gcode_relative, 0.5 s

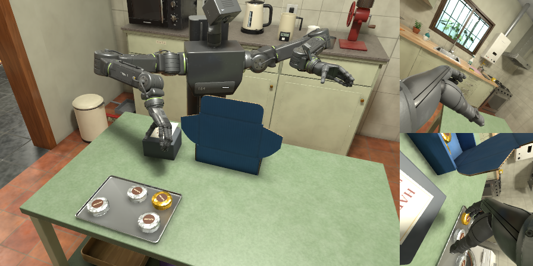R 576 -284 112, 35 -41 -84, 66 75 -10, 74, tips 13 -4 105, 18 82 106, 3 83 105, -10 83 102, -23 83 89. L 497 367 274, 96 -18 -21, -21 -97 -10, 81, tips 13 10 103, 18 -89 104, 3 -89 105, -11 -90 102, -24 -88 86. Base. Camera 1372 -254 697, -81 12 -57, 14 99 2

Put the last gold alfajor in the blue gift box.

T1 G91 G1 X111.3 Y7.6 Z-18.3 A5.9 B-2.4 C-2.4 S73.6
